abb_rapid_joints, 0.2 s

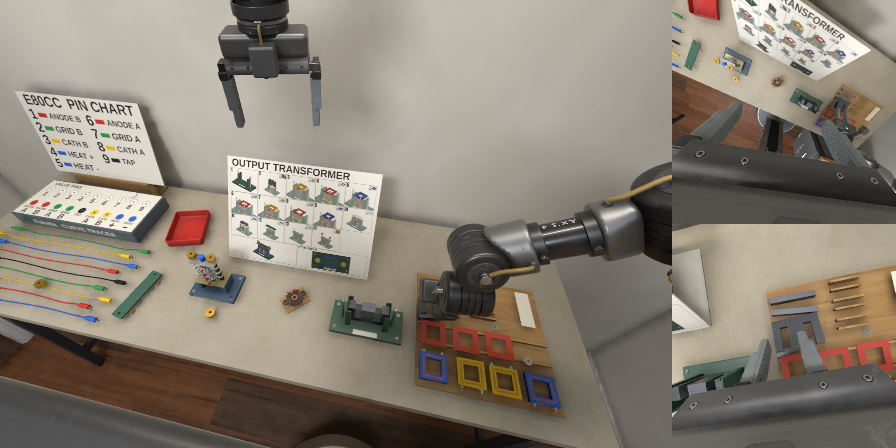R joints 87 16 -124 113 -62 -43 3, 508 -151 109, 48 -2 -88, 3 -100 3, 38. L joints 138 17 -125 89 -73 45 169, 539 194 499, 0 0 -100, 24 -97 0, 110. Torso joints 840. Base. Camera 127 15 734, 65 14 -74, 20 -98 0
T_ROB_R: MoveAbsJ [87.5,15.7,-123.8,112.6,-62.0,-43.5,3.0], vmax, fine, tool0;
T_ROB_R: g_MoveTo 37.8;
T_ROB_L: MoveAbsJ [137.9,16.7,-125.2,89.5,-72.7,45.5,169.2], vmax, fine, tool0;
T_ROB_L: g_MoveTo 110.0;
Set_torso [840.1];
Set_base [0.0,0.0,0.0];

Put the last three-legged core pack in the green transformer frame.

T_ROB_R: MoveAbsJ [79.0,17.3,-129.5,112.0,-53.7,-68.3,-2.1], vmax, fine, tool0;
T_ROB_L: MoveAbsJ [137.9,16.5,-125.2,89.5,-72.7,45.5,169.3], vmax, fine, tool0;
Set_base [-0.1,0.0,0.0];
